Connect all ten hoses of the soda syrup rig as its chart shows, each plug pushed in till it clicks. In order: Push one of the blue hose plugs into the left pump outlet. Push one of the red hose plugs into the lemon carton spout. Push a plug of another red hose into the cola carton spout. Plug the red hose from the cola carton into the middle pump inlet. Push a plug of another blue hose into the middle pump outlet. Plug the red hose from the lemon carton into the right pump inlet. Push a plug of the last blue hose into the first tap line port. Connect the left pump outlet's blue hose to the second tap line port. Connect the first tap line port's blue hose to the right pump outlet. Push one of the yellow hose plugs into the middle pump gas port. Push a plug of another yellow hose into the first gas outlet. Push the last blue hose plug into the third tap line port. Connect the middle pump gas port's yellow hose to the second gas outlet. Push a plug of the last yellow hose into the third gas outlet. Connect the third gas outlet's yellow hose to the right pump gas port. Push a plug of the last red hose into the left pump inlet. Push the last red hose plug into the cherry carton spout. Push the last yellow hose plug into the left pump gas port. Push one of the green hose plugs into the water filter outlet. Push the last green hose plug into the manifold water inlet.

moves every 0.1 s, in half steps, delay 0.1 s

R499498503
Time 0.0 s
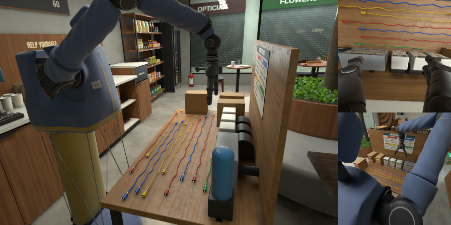C520 R551573508500600500529500596152t500408677i515590678m485590678e463460445

B500502501
B500508502
B500517505
B499525507
B499533510
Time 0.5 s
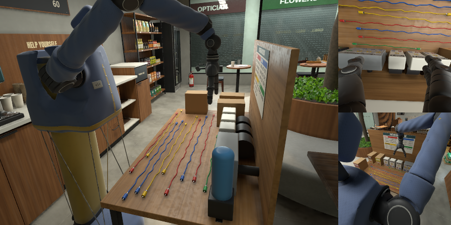C520 R552573514500600501528499596152t500408677i515590678m485590678e465460449

B499541512
B499549515
B498555517
B498560518
B498565519
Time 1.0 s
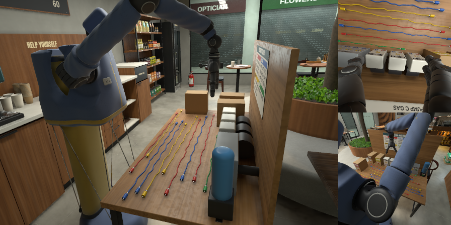C520 R561573548500600501523499597152t500408677i515590678m485590678e476460476

R497496503 B498569521
B497573522
B497574522
B498574522
B498574523
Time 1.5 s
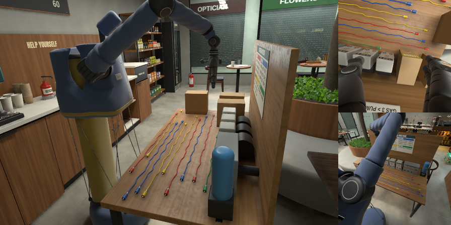C520 R570573599500600500516500599152t500408677i515590678m485590678e490460519

B497573522
B497571521
B498568520
B498563519
B498558518
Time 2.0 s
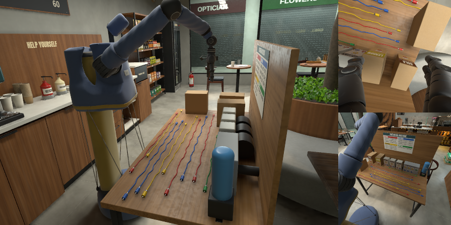C520 R575573650500600500508500600152t500408677i515590678m485590678e501460565

B498552516
B499545514
B499537511
B499529509
B500521506
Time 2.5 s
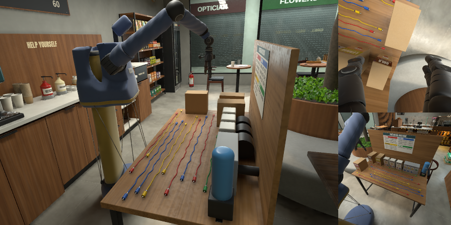C520 R576573684500600500503500600152t500408677i515590678m485590678e507460598

B500512503
hold
hold
hold
hold
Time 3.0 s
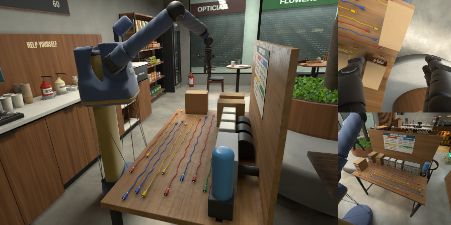C520 R576573690500600501502499600152t500408677i515590678m485590678e508460605

hold
R497498505
hold
hold
Re509500501
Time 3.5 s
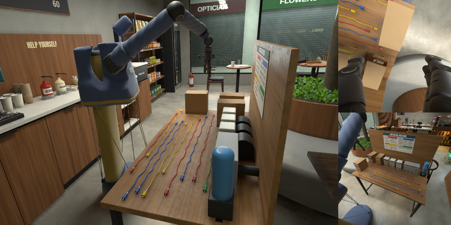C520 R576573690500600501502499600152t500408677i515590678m485590678e508460605

Re511496501
Re513494500
R497502503e513496500
Re513494500
Re515492500
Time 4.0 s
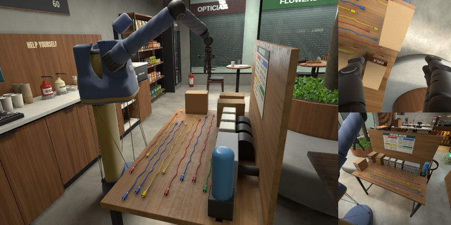C520 R576573690500600501502499600152t500408677i515590678m485590678e510458605

Re515490500
Re516488499
Re517488501
Re517486501
Re517486501
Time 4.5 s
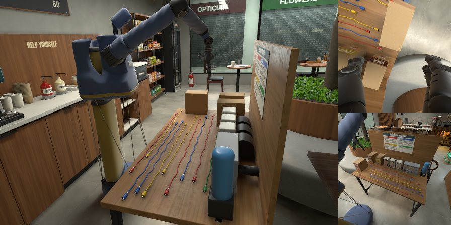C520 R576574689500600500502500600152t500408677i515590678m485590678e513454604

Re517486501
Re517488501
Re515488502
Re515488502
R497498503e515488502
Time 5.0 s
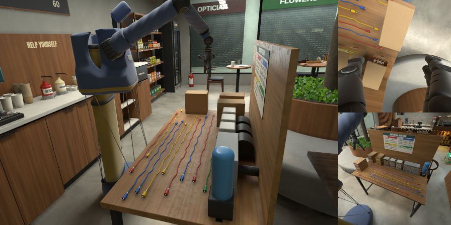C520 R576573689500600500502500600152t500408677i515590678m485590678e516449604

Re515488502
Re515488502
Re515488502
Re515488502
R497496503e513488502
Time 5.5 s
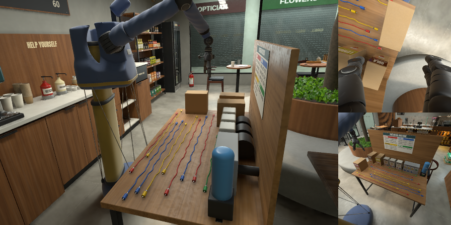C520 R576574689500600500502500600152t500408677i515590678m485590678e520444605

Re511490503
Re509494501
Re507496502
Re507498502
hold
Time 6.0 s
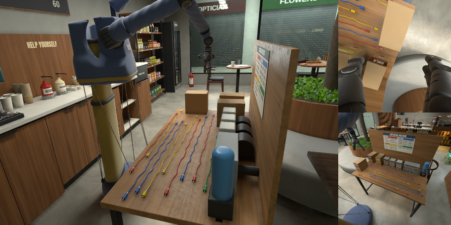C520 R576574690500600500503500600152t500408677i515590678m485590678e522441605

R499494503
hold
hold
R496498501
hold
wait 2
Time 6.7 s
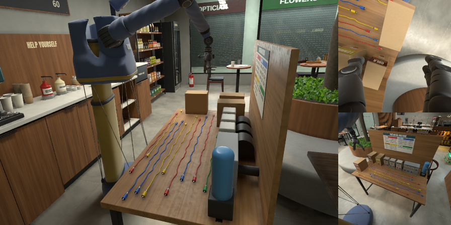C520 R576573689500600501502499600152t500408677i515590678m485590678e522440605

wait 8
R496498499500496500500t500506500i500494500m500494500
R494502495500492500500t500512500i500488500m500488500
R493508490499486498500t500511500i500489500m500489500
R490512482499480498500t500510499i500490499m500490499
R487518473499472498500t500507499i500489499m500489499
R485524467499464498500t500506500i500489500m500489500
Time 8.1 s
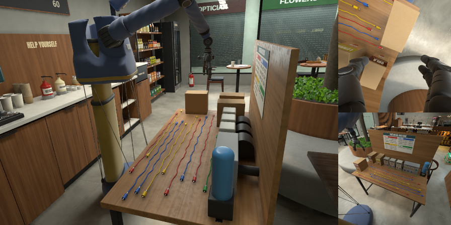C520 R575575687501600500493500600134t500421677i515577678m485577678e522440603

R483530459499456498500t500506500i500488500m500488500e496502474
R481534453499450498500t500507500i500487500m500487500e498518459
R478540450501446497500t500508500i500488500m500488500e497532444
R478550448501444497500t500508500i500488500m500488500e500556433
R479556446501444497500t500508500i500488500m500488500e498558434
